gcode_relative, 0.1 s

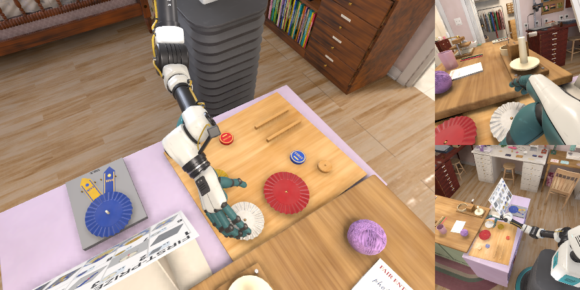R 713 -325 72, 49 60 -63, 84 -51 18, 96, tips 15 -18 120, 21 112 121, 4 112 122, -12 113 118, -28 110 98. Base. Camera 883 -484 693, -49 26 -84, 49 87 -2

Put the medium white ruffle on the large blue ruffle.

G91 G1 X6.3 Y0.0 Z-5.3
